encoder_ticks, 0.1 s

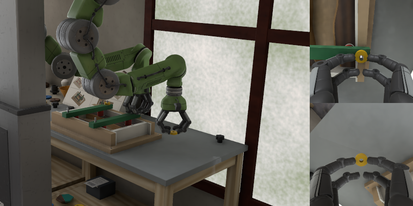R joints 11 -28 43 87 134 128 -20, 385 -260 851, 1 -1 -100, -81 59 -1, 22, tips 18 -19 130, 18 19 130, -18 11 127, -18 -11 127. L joints -33 0 29 76 131 133 -15, 430 -31 865, 0 0 -100, 100 1 0, 24, tips 18 19 130, 18 -21 130, -18 -11 127, -18 11 127. Torso joints 785. Base. Camera -748 -1203 1333, 71 66 -24, 68 -73 4
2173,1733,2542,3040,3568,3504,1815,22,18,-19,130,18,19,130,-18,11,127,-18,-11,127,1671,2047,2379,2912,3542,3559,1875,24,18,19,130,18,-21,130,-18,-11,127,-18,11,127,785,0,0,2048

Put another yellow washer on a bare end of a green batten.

2050,1653,2568,3108,3554,3534,1789,8,18,-13,128,18,10,127,-18,11,127,-18,-11,127,1674,2038,2398,2918,3525,3584,1854,28,18,22,130,18,-23,130,-18,-13,127,-18,13,127,785,0,0,2048
